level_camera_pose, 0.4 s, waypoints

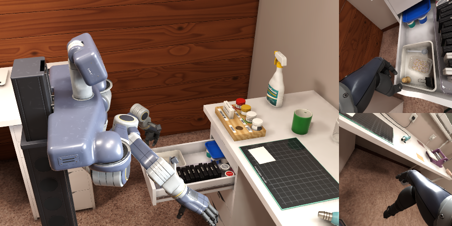R 90 978 894, 2 100 2, 99 -2 -15, 96, tips 15 -12 123, 21 106 124, 4 106 125, -13 107 122, -28 104 102. L -95 1131 1501, -19 98 -10, -62 -20 -76, 17, tips 15 -24 125, 16 -70 126, 6 -43 74, -10 -40 66, -21 -39 60. Base. Camera 1254, 0 53 85, 100 0 0
R523744474502600502599498485096t500500500i500500500m500500500r500500500l500500500 L476783625481598490438480424017t500500500i500500500m500500500r500500500l500500500 B500500500

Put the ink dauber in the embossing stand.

R523744473502600502599498485096 L475792625480597490437479425018m500500499l500500499
